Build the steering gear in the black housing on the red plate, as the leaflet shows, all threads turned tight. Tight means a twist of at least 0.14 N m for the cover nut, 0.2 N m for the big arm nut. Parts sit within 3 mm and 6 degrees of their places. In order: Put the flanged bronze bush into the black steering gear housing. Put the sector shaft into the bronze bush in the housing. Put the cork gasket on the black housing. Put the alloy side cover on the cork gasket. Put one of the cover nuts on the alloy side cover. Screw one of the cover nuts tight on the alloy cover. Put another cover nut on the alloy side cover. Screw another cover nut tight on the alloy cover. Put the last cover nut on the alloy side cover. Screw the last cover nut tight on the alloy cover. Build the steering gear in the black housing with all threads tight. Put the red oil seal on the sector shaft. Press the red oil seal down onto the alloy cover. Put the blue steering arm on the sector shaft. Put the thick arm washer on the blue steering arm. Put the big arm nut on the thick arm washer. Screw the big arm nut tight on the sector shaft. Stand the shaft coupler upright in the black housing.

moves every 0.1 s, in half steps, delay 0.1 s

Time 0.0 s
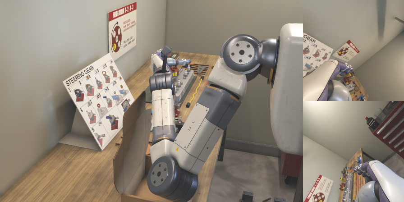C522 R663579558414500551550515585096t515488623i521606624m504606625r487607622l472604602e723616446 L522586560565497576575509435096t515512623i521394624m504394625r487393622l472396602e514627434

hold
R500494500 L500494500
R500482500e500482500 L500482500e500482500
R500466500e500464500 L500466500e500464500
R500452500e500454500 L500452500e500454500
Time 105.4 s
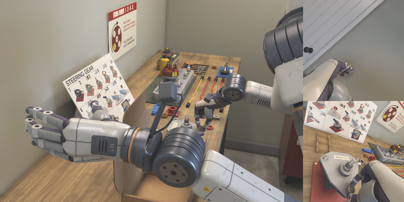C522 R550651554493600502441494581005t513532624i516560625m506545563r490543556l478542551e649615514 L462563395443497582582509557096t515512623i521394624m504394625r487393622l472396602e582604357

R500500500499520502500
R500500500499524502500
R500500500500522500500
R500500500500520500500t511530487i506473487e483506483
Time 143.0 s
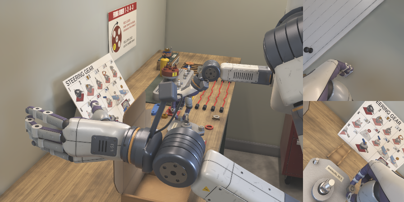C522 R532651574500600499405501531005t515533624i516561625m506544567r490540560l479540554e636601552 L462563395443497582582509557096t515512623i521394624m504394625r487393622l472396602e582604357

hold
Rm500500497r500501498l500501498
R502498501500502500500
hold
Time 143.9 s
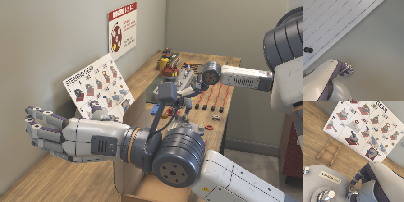C522 R532650574500600500410500544007t516532624i516563626m506545563r490542557l478542551e636604548 L462563395443497582582509557096t515512623i521394624m504394625r487393622l472396602e582604357

Rt500495500i500504500
Rt500496500
hold
Ri499501500m500499505r499500503l501499503
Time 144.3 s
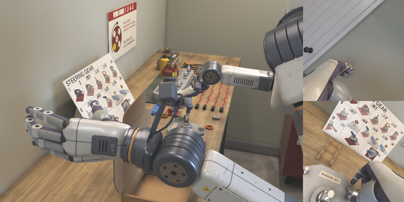C522 R532650574500600500410500544013t515527624i516567626m506544564r491541558l478541552e636604548 L462563395443497582582509557096t515512623i521394624m504394625r487393622l472396602e582604357

R500502500500498500500t500499500m500500506r499499504l500499503
R500502500500486500500m500500506l500499503
R500500500500476500500m500500505r500498503
R499498502500470500500r500500502l501500502
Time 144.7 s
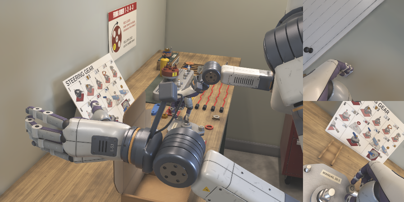C522 R532650574500600500407500536014t515527624i515567626m507543571r490540562l478539556e636602551 L462563395443497582582509557096t515512623i521394624m504394625r487393622l472396602e582604357

R499500502500470500500r500500502
R499500502500480500500m500500502r500500502
Rr500500502l500500502
hold
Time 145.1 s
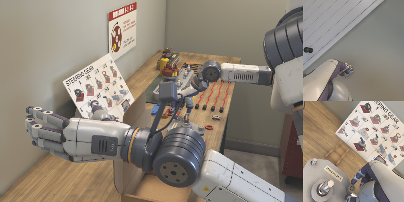C522 R532650574500600500403500523014t515527624i515567626m507543574r490539564l479540557e637599554 L462563395443497582582509557096t515512623i521394624m504394625r487393622l472396602e582604357

Rt500504500i500495500r500501502l500499502
hold
Ri500494500
Rt499504500i500494500
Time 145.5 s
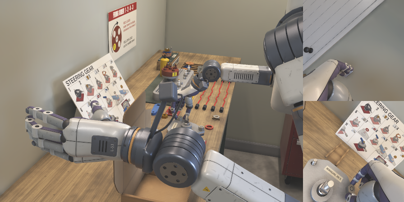C522 R532650574500600500403500523008t515530624i515563626m507543574r490540566l478539559e637599554 L462563395443497582582509557096t515512623i521394624m504394625r487393622l472396602e582604357

Ri500499499
Rt500499500i501497499
Rt501510497i502486496m500500499r500500499l500501499
Rt502522492i504475491m500500497r500500497l501501498
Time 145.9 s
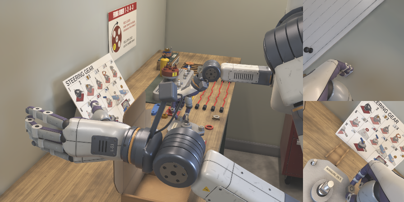C522 R532650574500600500403500523006t515531624i516562626m507543574r490540566l478539559e636599554 L462563395443497582582509557096t515512623i521394624m504394625r487393622l472396602e582604357

R501500498500504500500t504529487i506469485l501501497
R501500498500524500500m500500497r500500497
R501500498500546500500t504529487i506470485m500500497r500500497l501500498
R501500498500554500500t504529488m500500497r500500497l500500498
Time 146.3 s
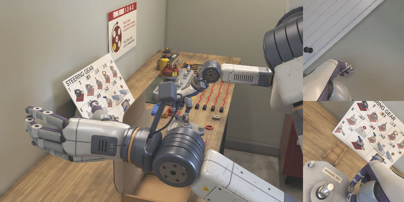C522 R532650574500600500407500538004t515532624i516560625m507543570r490540562l479540556e636602550 L462563395443497582582509557096t515512623i521394624m504394625r487393622l472396602e582604357

R501500498500550500500i506470486m500500497r500500497l500500498
R501500498501544498500
R501500498501538498500m500500497r500501497l500501498
R501500498500532500500
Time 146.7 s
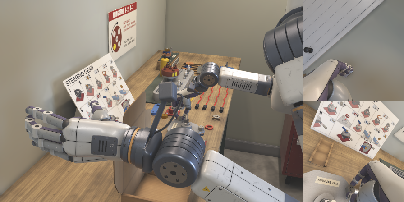C522 R532650574500600500424500565004t515532624i516560626m507543567r490540559l479540554e632609542 L462563395443497582582509557096t515512623i521394624m504394625r487393622l472396602e582604357

R501500498500526500500m500500497r500501498l500501498
R501500498500524500500
R501500498498522499500m500501498r499501498l500501498
R501500498498520499500
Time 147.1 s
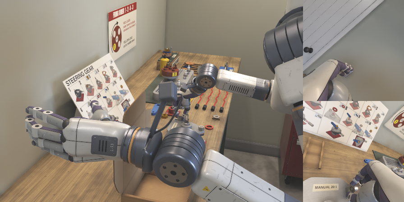C522 R532650574500600500436500577004t515533624i515560626m507544564r490541557l478541552e629612537 L462563395443497582582509557096t515512623i521394624m504394625r487393622l472396602e582604357

R501500498501518498500
R501500498501518498500m500501499r500502499
R501500498500516500500
R501500498500514500500
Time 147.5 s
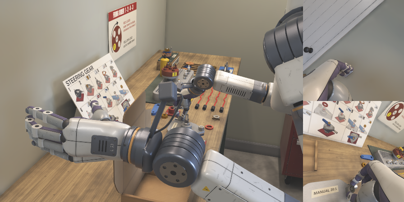C522 R532650574500600500446500584005t515533624i515560626m507545563r490543556l478542551e626613534 L462563395443497582582509557096t515512623i521394624m504394625r487393622l472396602e582604357

R501500498500514500500
R500500500498514499500
R501500498498512499500
R501500498500510500500
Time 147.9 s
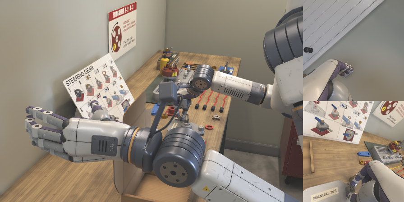C522 R532650574500600499454500589005t515533624i515560626m507545563r490543555l478542551e624614532 L462563395443497582582509557096t515512623i521394624m504394625r487393622l472396602e582604357

R501500498500508500500
hold
hold
R501500498500478500500t503522492i504476490
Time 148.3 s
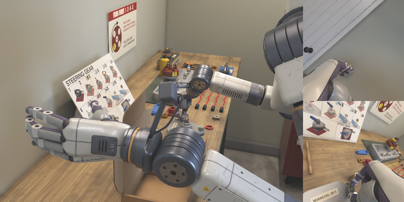C522 R532650574500600500458500591005t515533624i515560626m507545563r490543555l478542551e623615531 L462563395443497582582509557096t515512623i521394624m504394625r487393622l472396602e582604357

R501500498500452500500t501508498i501492498
R500500497500428500500t500499500i499501500
R498500499500416500500t501496500i495503499
R500500500500408500500t501495500i498504499
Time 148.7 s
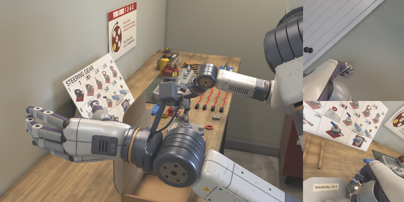C522 R532651574500600500423500564008t514531624i516563626m507545563r490543555l478542551e632609541 L462563395443497582582509557096t515512623i521394624m504394625r487393622l472396602e582604357

R500500500500408500500t501493500i499505499m500498503r500498504l500498504
R500498500499418502500t500496500i499505499m500499503l500499503
R500498503497436500500i500502500m499499507r500498507l501498506
R500498503499462502500m499500506l501499503
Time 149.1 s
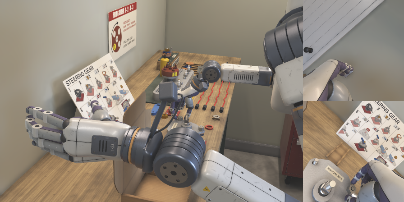C522 R532651573501600500401501513016t515526624i515569625m507544566r490541560l478540554e636597556 L462563395443497582582509557096t515512623i521394624m504394625r487393622l472396602e582604357

Rt500501501m500500503r500500502l500500502
Ri500498500m500500502r500500502l500500502
Rt500504500i500495500m500500504r500499503l500500503
Rt500505500i500495500l501499503
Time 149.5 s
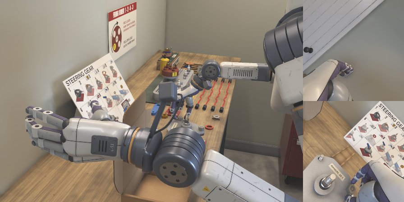C522 R532650573500600500400500506014t515527625i515567625m506543571r490541564l478539558e636596558 L462563395443497582582509557096t515512623i521394624m504394625r487393622l472396602e582604357

Rt500505500i500495500
Rt500504500i500495500r500500501
Rt500499500i500498500
Rt501511496i502488496m500500499r500500499l500500499
Rt502522492i504478491m500500497r500500497l500500497
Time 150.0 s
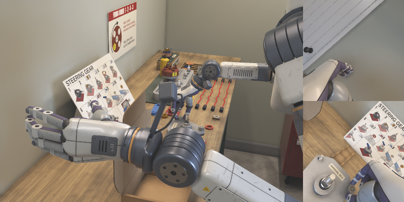C522 R532650573500600500400500506009t515530625i515564626m506544574r490540566l479539560e636596558 L462563395443497582582509557096t515512623i521394624m504394625r487393622l472396602e582604357

Rt503530487i505470486l501500497
R500500500500504500500i505472487m500500497r500500497
R500498500500520500500t504526490i504475489m500500497r500500497l501501497
R500498500500538500500t503517495i502482494m500500497
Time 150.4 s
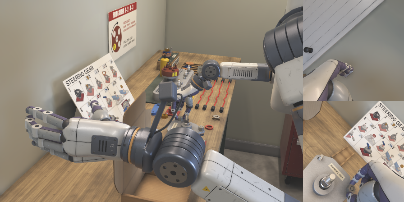C522 R532651574500600500400500508005t515533623i516561625m506544570r490540563l479539557e637597557 L462563395443497582582509557096t515512623i521394624m504394625r487393622l472396602e582604357

R500498500500546500500t502512497i502487496m500500497r500500497
R500498500500542500500m500500497r500500497l500500498
R500500500500536500500m500500497l500500498
R500500500500530500500t501513496m500500497r500501498l500500498
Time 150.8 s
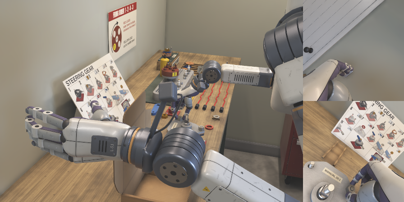C522 R532650574500600500407500537006t516532624i515562625m506544567r490540559l479540553e636603550 L462563395443497582582509557096t515512623i521394624m504394625r487393622l472396602e582604357

R501500498500526500500m500500497r500501498l500501498
R500500500501524498500m500501498
R500500500501522498500m500501498r499501499l500501499
R500500500500520500500
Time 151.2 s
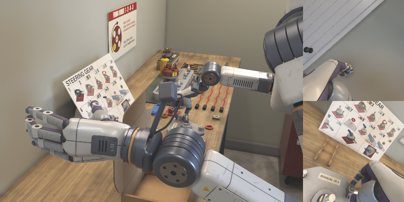C522 R532650574500600500416500554006t516532624i515562625m507544563r490541557l479541551e634606545 L462563395443497582582509557096t515512623i521394624m504394625r487393622l472396602e582604357

R502500501500520500500
R500500500500520500500t500512496r500502499l500501500
R500500500500518500500
R501500498500514500500
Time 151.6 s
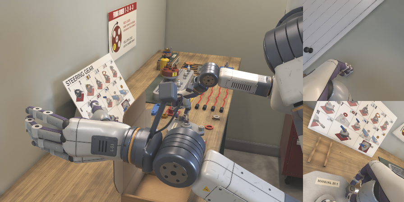C522 R532651574500600500424500565007t516532624i515562625m507545562r490542556l478541551e632609541 L462563395443497582582509557096t515512623i521394624m504394625r487393622l472396602e582604357

R503500500500514500500
R500500500500514500500
R500498500501512498500t501516495i503484494
R500498500501510498500t500512496i502487495
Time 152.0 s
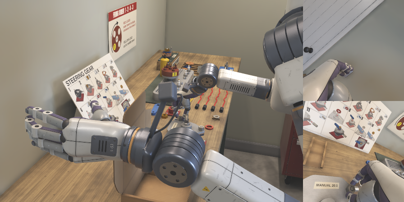C522 R532651574500600500431500572006t515532624i515562625m507545562r490543556l478542551e630611539 L462563395443497582582509557096t515512623i521394624m504394625r487393622l472396602e582604357

R500500500500506500500
Ri502487496
hold
R503498500
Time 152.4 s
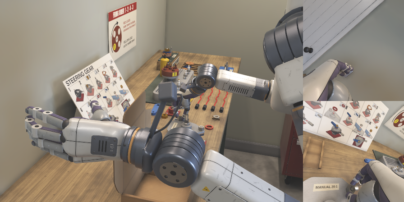C522 R532651574500600500434500575007t515532624i515562625m507545562r490543556l478542551e630611538 L462563395443497582582509557096t515512623i521394624m504394625r487393622l472396602e582604357

hold
hold
R500500500500510500500t501515495i503483494
R500500500500518500500t501512497i502486496
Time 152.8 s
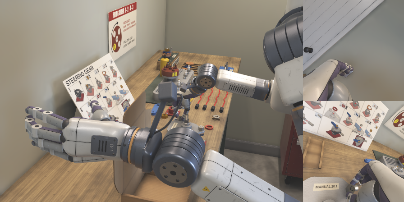C522 R532651574500600500434500575006t515532624i516562625m507545562r490543556l478542551e629611538 L462563395443497582582509557096t515512623i521394624m504394625r487393622l472396602e582604357

R500498500500520500500
R500498500500518500500
R500500500500518500500
R501500498500518500500
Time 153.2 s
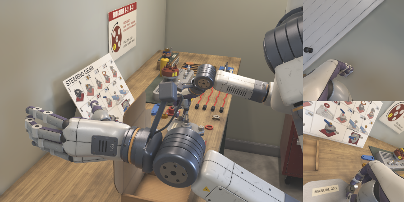C522 R532650574500600500445500583006t515532624i516562626m507545562r490543556l478542551e626613534 L462563395443497582582509557096t515512623i521394624m504394625r487393622l472396602e582604357

R501500498500516500500
R500500500500516500500
R500500500500514500500t501512496
R501500498501512498500
